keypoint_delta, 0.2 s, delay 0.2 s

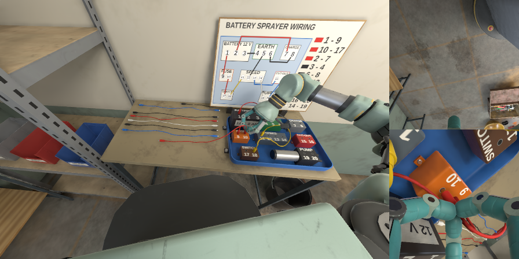R 233 453 373, -52 84 -18, -79 -55 -29, 1, tips 0 -6 130, 8 5 133, -9 4 133. L -411 204 51, 0 100 0, 98 0 17, 142, tips 0 82 147, 71 -41 147, -71 -41 147. Base. Head -10 50. Camera 529, 0 77 64, 100 0 0

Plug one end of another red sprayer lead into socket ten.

R481493493541517515545528516t500502499i493496494m508496494 L501500500499500500499500500 B500500500
